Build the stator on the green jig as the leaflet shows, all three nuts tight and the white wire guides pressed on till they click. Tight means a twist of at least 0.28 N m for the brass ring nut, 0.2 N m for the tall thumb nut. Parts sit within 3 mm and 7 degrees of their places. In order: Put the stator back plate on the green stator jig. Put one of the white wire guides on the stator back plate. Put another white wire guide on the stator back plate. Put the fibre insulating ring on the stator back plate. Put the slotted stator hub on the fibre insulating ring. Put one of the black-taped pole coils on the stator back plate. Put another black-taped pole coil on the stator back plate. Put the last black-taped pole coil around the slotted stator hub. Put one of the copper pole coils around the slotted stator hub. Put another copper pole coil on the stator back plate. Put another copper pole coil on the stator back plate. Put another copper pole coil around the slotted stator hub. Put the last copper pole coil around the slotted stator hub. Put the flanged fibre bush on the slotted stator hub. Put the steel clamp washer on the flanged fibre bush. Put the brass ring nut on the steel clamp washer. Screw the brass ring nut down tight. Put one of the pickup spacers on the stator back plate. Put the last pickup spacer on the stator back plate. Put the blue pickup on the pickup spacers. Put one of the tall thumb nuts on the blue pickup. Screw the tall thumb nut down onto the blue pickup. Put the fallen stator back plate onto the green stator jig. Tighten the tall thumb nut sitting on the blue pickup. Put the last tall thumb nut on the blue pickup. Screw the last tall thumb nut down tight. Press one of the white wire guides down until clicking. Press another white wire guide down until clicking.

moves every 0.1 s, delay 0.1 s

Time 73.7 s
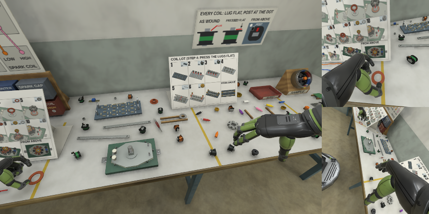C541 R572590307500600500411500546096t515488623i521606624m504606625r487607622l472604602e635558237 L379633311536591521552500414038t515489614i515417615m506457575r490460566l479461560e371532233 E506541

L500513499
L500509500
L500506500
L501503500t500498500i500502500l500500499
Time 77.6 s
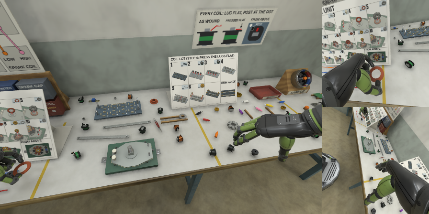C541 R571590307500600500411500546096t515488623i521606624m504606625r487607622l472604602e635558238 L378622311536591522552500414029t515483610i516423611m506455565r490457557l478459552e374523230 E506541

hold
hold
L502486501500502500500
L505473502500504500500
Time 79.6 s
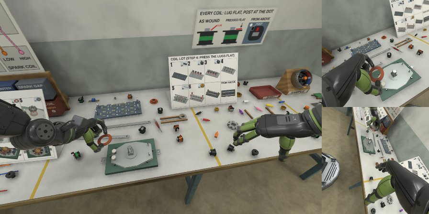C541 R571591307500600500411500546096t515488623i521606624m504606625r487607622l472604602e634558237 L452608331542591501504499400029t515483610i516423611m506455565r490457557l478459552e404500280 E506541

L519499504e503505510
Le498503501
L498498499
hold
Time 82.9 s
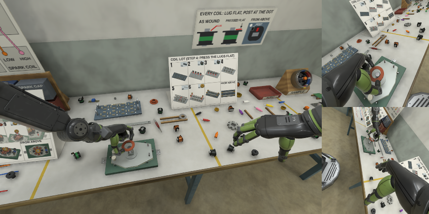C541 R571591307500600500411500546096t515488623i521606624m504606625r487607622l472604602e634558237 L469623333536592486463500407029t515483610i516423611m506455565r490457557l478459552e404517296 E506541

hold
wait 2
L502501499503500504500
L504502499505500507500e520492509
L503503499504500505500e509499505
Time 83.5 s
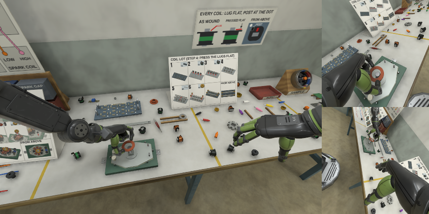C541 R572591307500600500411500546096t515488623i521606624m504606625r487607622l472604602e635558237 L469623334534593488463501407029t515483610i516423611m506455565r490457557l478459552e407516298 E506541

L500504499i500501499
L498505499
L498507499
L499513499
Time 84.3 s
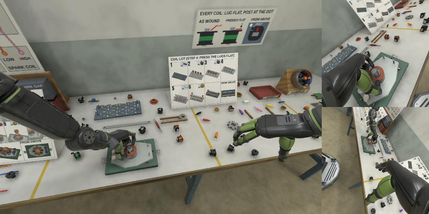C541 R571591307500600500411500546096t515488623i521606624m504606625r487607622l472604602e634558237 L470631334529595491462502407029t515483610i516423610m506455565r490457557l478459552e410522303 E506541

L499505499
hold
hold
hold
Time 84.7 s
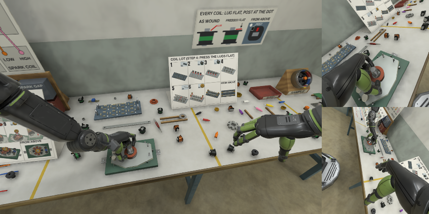C541 R571591307500600500411500546096t515488623i521606624m504606625r487607622l472604602e634558237 L470634334529595490462502407029t515483610i516423610m506455565r490457557l478459552e410524304 E506541

hold
hold
L500499498
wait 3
L499504499
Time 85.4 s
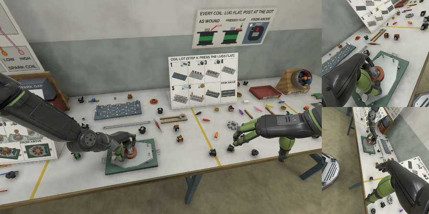C541 R571591307500600500411500546096t515488623i521606624m504606625r487607622l472604602e634558237 L470633333529595491462502407029t515483610i516423610m506455565r490457557l478459552e410524304 E506541

L499508499
L499507499
L499503499t500499499
L499501499
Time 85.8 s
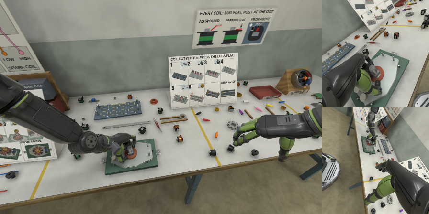C541 R571591307500600500411500546096t515488623i521606624m504606625r487607622l472604602e634558237 L470636333529595490462502407029t515483610i516423610m506455565r490457557l478459552e410526305 E506541

hold
Lt500500501i500501500
Lt500501503i500499502
Lt499503505i500497504
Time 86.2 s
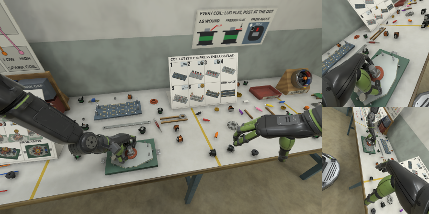C541 R571591307500600500411500546096t515488623i521606624m504606625r487607622l472604602e634558237 L470637333529595490462502407029t515483609i516423610m506455565r490457557l478459552e410527305 E506541

Li500498504
L500499499t500501502
Lt498500501i500500501
hold
Lt499500501
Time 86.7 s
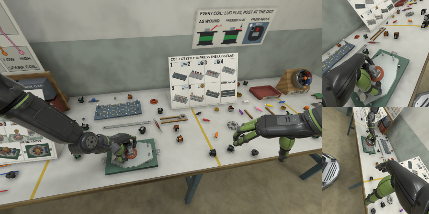C541 R571591307500600500411500546096t515488623i521606624m504606625r487607622l472604602e634558237 L470636333529595490462502407033t514485614i515420615m506455565r490457557l478459552e410527305 E506541

Lt500501501
hold
Lt501501501
L499500499
L499499499
L500494499
L500488499t500501500
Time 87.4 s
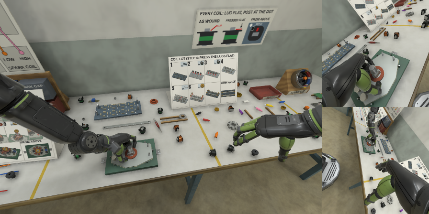C541 R571591307500600500411500546096t515488623i521606624m504606625r487607622l472604602e634558237 L470636333529595490462502407033t514485615i515420615m506455565r490457557l478459552e410526305 E506541

L500478499t501502499i500499500m500501504r500502502l500501502e497482491
L499470498t501503499i500498500m500500506r500502504l500501504e497475486
L498462495m500501507r500503504l500501503e497467480
L497456490t500502500i500498500m500500505r500500505e497462473
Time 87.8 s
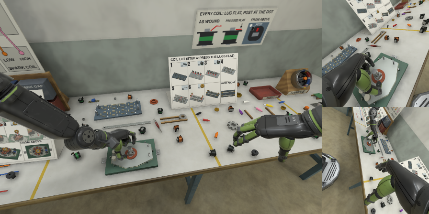C541 R571591307500600500411500546096t515488623i521606624m504606625r487607622l472604602e634558237 L470628333529595491463502407035t515487614i515419615m506456568r490459560l478460554e409519301 E506541

L495454486m500500503r500500504l500500502e495461466
L494457484m500500502r500499503e496465464
L496474489r500500502
L498491496l501500502
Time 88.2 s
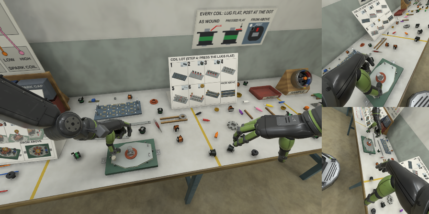C541 R571591307500600500411500546096t515488623i521606624m504606625r487607622l472604602e634558237 L468609328529595491463503407038t515489614i515417615m506456574r490460565l478460557e407503287 E506541

hold
hold
hold
Ll500501501
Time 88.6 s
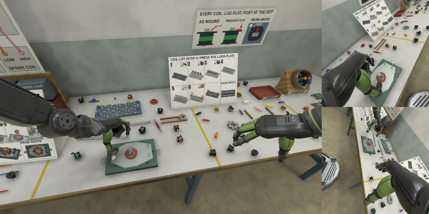C541 R571591307500600500411500546096t515488623i521606624m504606625r487607622l472604602e634558237 L467607327529595490463502407037t515489614i515417615m506457574r490460566l479460559e407501285 E506541

hold
L499497499500501500500
L497494499500502499500
L495491499501503498500
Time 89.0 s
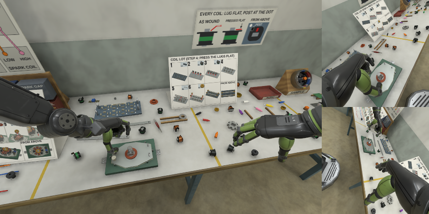C541 R571591307500600500411500546096t515488623i521606624m504606625r487607622l472604602e634558237 L467606327529595490462502408038t515489614i515417615m506457574r490460566l479461560e407501285 E506541

L493488498501504498500
L491485496501505498500
L489483495501506498500
L488482494501508498500
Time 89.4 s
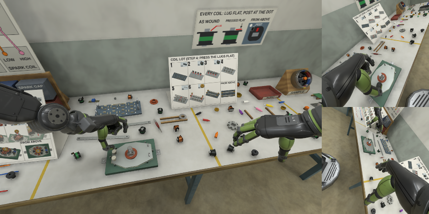C541 R571591307500600500411500546096t515488623i521606624m504606625r487607622l472604602e634558237 L465601326531594490457504410038t515489614i515417615m506457574r490460566l479461560e399502278 E506541

L487482493501509498500
L485483491502510498500e467524469
L485484489503511499500e466531469
L484486488503512500500e469536472
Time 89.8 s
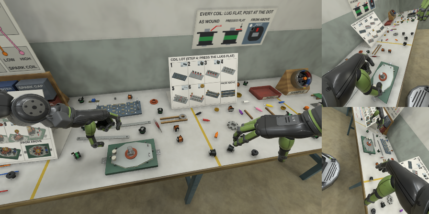C541 R571591307500600500411500546096t515488623i521606624m504606625r487607622l472604602e634558237 L459594324533594488445508417038t515489614i515417615m506457574r490460566l479461560e385509266 E506541

L484490488503513500500e472541475
L486493488504514501500e476546479
L487496489505514503500e481550485
L488499491505514504500e485551490
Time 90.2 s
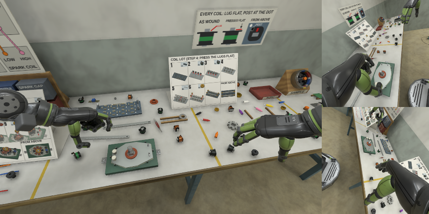C541 R572591307500600500411500546096t515488623i521606624m504606625r487607622l472604602e635558237 L452589319530595487430512430038t515489614i515417615m506457574r490460566l479461560e373527254 E506541

L490501493504514504500e490552497
L492503496505514505500e496551505
L494504498505513506500e500550509
L496504500505512507500e503546512
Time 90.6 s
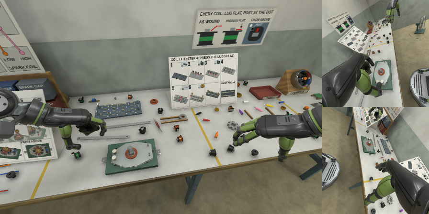C541 R572591307500600500411500546096t515488623i521606624m504606625r487607622l472604602e635558237 L448590316521597490416513447038t515489614i515417615m506457574r490460566l479461560e369550253 E506541

L498503502505511507500e508540518
L499502503504510507500e511537521
L500501504504509506500e512531520
L501500505504507506500e512525519
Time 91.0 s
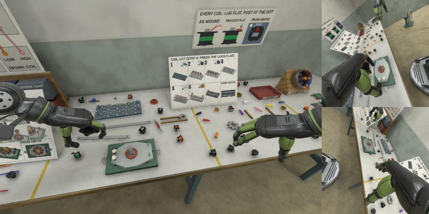C541 R572591307500600500411500546096t515488623i521606624m504606625r487607622l472604602e635558237 L446592317510599494407507463038t515489614i515417615m506457574r490460566l479461560e372569260 E506541

L502499504503506505500e511520517
L502499503503505504500e510514515
L502499502502503503500
L501499501501502502500
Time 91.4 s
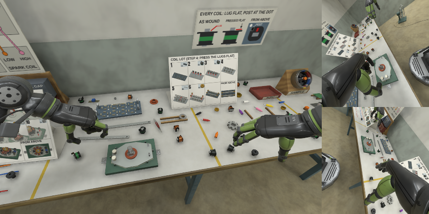C541 R571591307500600500411500546096t515488623i521606624m504606625r487607622l472604602e635558237 L446592320502600499404502472038t515489614i515417615m506457574r490460566l479461560e376578267 E506541

Le503505503
hold
hold
hold
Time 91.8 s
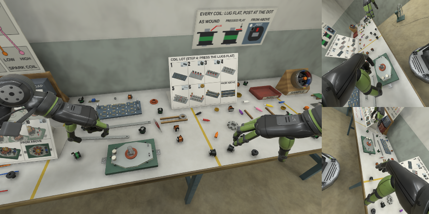C541 R571591307500600500411500546096t515488623i521606624m504606625r487607622l472604602e635558237 L446592320500600500403500474038t515489614i515417615m506457574r490460566l479461560e378579269 E506541

hold
Ri501500500r500489501l500498501
Ri502500500m501500500r500458494l502476507
Ri502500500m502500500r502437467l506446496
Rm502500500r503452448l507440467
Rl504464455
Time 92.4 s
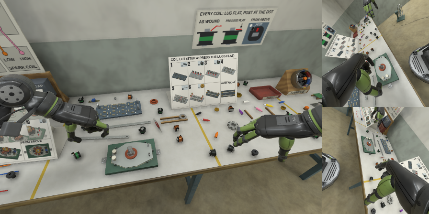C541 R571591307500600500411500546096t515488623i523605624m505606625r488560612l475574609e635558237 L446592320500600500403500474038t515489614i515417615m506457574r490460566l479461560e378579269 E506541

Rl501491467
Rl500501488
Rr500500495l501501495
Rl501501497 B504503500
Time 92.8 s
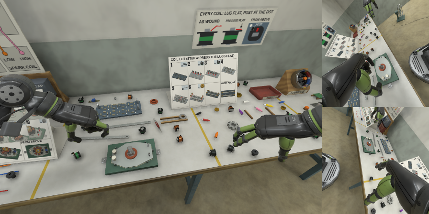C541 R571591307500600500411500546096t515488623i523606624m506606625r490540570l478538563e635558237 L446592320500600500403500474038t515489614i515417615m506457574r490460566l479461560e378579269 E506541

Rr500500498 B514511500
Rr500500499l500500499 B527520499
B536526499
L496503507499500500500 B538528500
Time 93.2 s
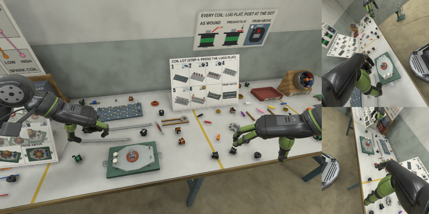C541 R571591308500600501411499546096t515488623i523606624m506606625r490540567l479539560e633558240 L446591321500600501403500474038t515489614i515417615m506457574r490460566l479461560e376579271 E506541

B534526500
B524518500
B511508500
hold
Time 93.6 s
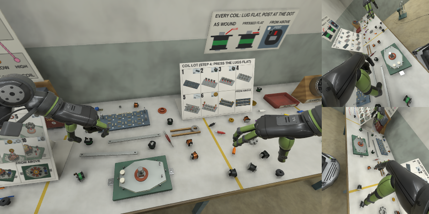C542 R572591306501600499411501546096t515488623i523606624m506606625r490540566l479539560e636558234 L447593319501600499403500474038t515489614i515417615m506457574r490460566l479461560e379579266 E506541

hold
hold
hold
hold
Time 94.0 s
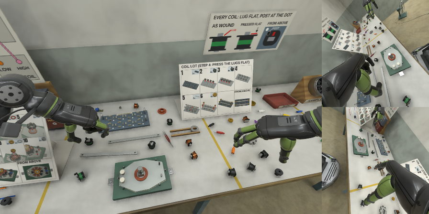C541 R571591307500600500411500546096t515488623i523606624m506606625r490540566l479539560e634558238 L446591320500600500403500474038t515489614i515417615m506457574r490460566l479461560e377579270 E506541

hold
hold
hold
hold
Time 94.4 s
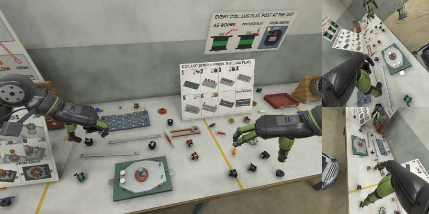C541 R572591307500600500411500546096t515488623i523606624m506606625r490540566l479539560e635558237 L446592320500600500403500474038t515489614i515417615m506457574r490460566l479461560e378579269 E506541

R507503509500501500500t500504501i500494501m500495500
R515508519500503500500t500512501i500485501m500488500
R522512527500504500500t500512501i500486501m500488500
R527513532500505500500t500511500i501496500m500489500
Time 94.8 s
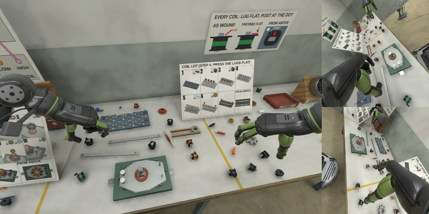C541 R575593311500600500412500548090t515493624i523597626m506600625r490540566l479539560e634559239 L446592320500600500403500474038t515489614i515417615m506457574r490460566l479461560e378579269 E506541

R529514534500505500500t500505500i501498500m500495500
R529514534500505500500t500503500i500498500m500499500
R529514534501505499500t500511500i499493500m500495500r500501498l500500498
R529514533501505499500t500504500i499500500m500498500r500501500l500500499
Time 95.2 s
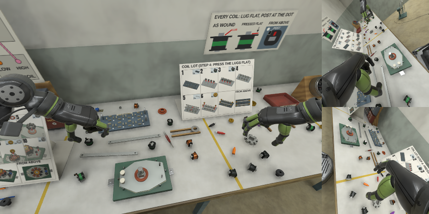C541 R587599326499600499416500555072t515503624i524590626m506591625r490540566l479539560e632564246 L446592320500600500403500474038t515489614i515417615m506457574r490460566l479461560e378579269 E506541

R529514533501506500500t500498500i500501500r500500501l500500501
R528515534501506500500m500502500l500500501
R528517533501505499500m500501500
R526521531500505499500e487507525
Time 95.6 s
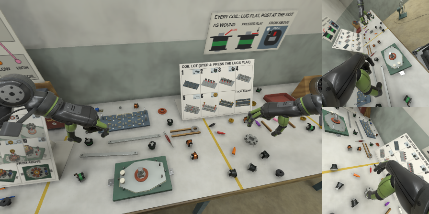C541 R600606341499600500421499561068t515506625i523589626m506589625r490540566l479539560e629568255 L446592320500600500403500474038t515489614i515417615m506457574r490460566l479461560e378579269 E506541

R521529525500505499500e488507521
R516536519501505499500
R509534511501505499500
R504527504501504499500
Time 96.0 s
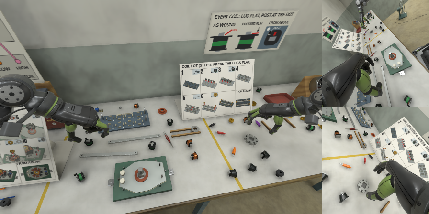C541 R610620353499600499426500567069t515505624i523589626m506589625r490540566l479539560e623572265 L446592320500600500403500474038t515489614i515417615m506457574r490460566l479461560e378579268 E506541

R501514500
R500504499
hold
hold
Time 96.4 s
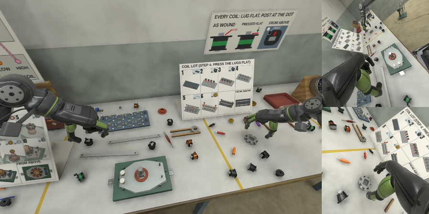C541 R611627354500600500428500569069t515505624i523589626m506589625r490540566l479539560e622575265 L446592320500600500403500474038t515489614i515417615m506457574r490460566l479461560e378579268 E506541

R497504497
R495510494500499500500
R496514495
R499517498
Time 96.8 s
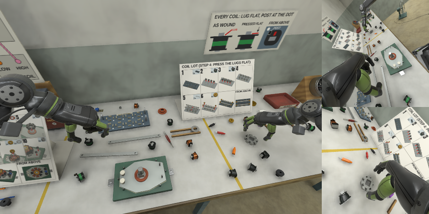C541 R610631353500600500427500569069t515505624i523589626m506589625r490540566l479539560e622576264 L446592320500600500403500474038t515489614i515417615m506457574r490460566l479461560e378579268 E506541

R500520499
R499518499
R499513499
R500507499
